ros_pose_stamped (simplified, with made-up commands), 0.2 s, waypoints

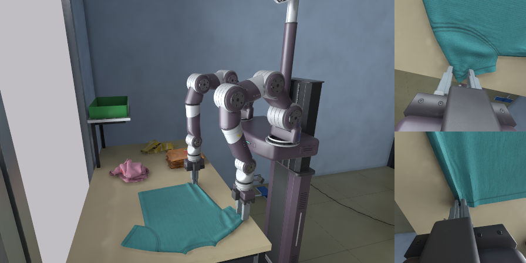R 352 -95 22, -1 0 -100, 100 5 -1, 5. L 234 218 22, 0 0 -100, 6 -100 0, 36. Base. Camera 644 975 639, -26 -92 -30, -96 28 0
right_pose: {position: {x: 0.3520, y: -0.0947, z: 0.0219}, orientation: {x: -0.688, y: -0.726, z: 0.003, w: 0.002}}
right_gripper: {position: 0.0051}
left_pose: {position: {x: 0.2343, y: 0.2184, z: 0.0217}, orientation: {x: -1.000, y: -0.028, z: 0.000, w: 0.001}}
left_gripper: {position: 0.0362}
base: {forward: 0.0000, left: 0.0000, turn_left: 0.000}

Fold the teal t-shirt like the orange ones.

right_pose: {position: {x: 0.3521, y: -0.0946, z: 0.0217}, orientation: {x: -0.688, y: -0.726, z: 0.003, w: 0.002}}
right_gripper: {position: 0.0067}
left_pose: {position: {x: 0.2349, y: 0.2179, z: 0.0259}, orientation: {x: -1.000, y: -0.011, z: 0.000, w: 0.000}}
base: {forward: 0.0000, left: 0.0001, turn_left: 0.000}
